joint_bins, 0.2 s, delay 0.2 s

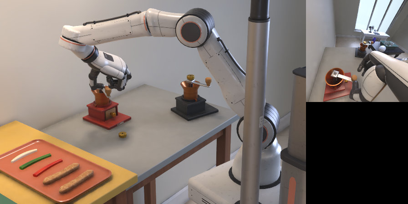R joints -34 28 76 -75 118 114, 626 189 161, 34 -9 -94, -34 -94 -3, 22, tips 24 36 155, 24 98 157, 9 62 105, -14 57 94, -31 55 84. Torso joints 401. Camera -890 1081 866, 74 -54 -40, -59 -80 -3

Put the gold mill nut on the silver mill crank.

124 118 149 135 116 116 45 128 128 128 128 128 128 128 128 128 128 128 128 128 128 128 128
